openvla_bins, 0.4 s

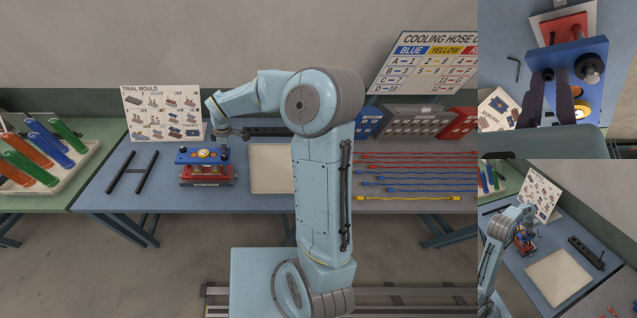R -61 -38 654, -1 67 74, 0 74 -67, 16. Base. Head 0 47. Camera 618, 0 -68 -73

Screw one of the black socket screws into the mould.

128 123 133 128 128 128 51 128 128 128 128 128
